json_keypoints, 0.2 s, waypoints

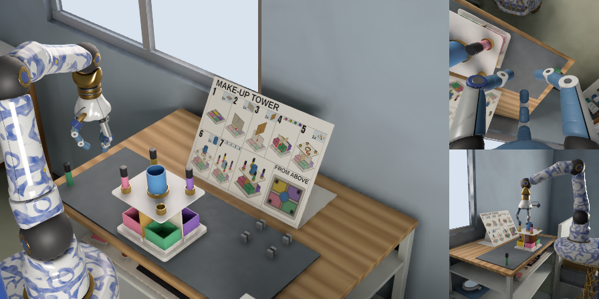R 437 137 1049, 0 0 -100, 34 94 0, 39, tips 0 -28 146, 24 14 146, -24 14 146. Base. Camera -797 -888 2119, 72 38 -58, 45 -89 -3
{"arm": {"points": [436.5, 137.0, 1168.6, 426.5, 109.1, 1048.6, 446.9, 164.9, 1048.6], "thumb": [0.0, -28.1, 146.3], "index": [23.8, 13.6, 146.1], "middle": [-23.9, 14.1, 146.3]}, "base": [0.0, 0.0, 0.000]}

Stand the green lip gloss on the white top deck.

{"arm": {"points": [471.1, 238.2, 1106.2, 460.8, 210.0, 986.3, 481.1, 265.9, 986.2], "thumb": [0.0, -27.5, 146.3], "index": [24.0, 13.6, 146.1], "middle": [-23.9, 14.2, 146.2]}, "base": [0.3, -0.3, 0.000]}
